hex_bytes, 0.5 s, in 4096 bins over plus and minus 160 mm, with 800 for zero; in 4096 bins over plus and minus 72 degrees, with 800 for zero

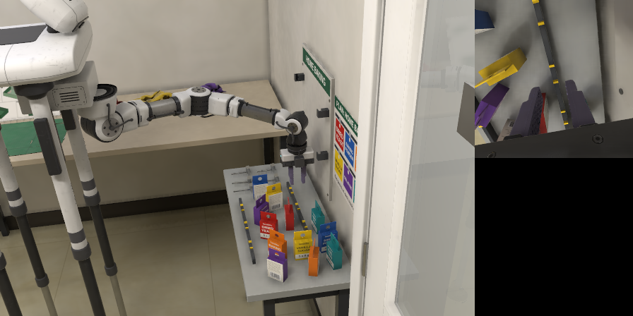R 148 964 1557, 0 100 0, 99 0 12, 30. Base. Camera 1093, -3 48 87, 100 7 0

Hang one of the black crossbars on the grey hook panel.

7CC7E2A998047F3802B97800800800
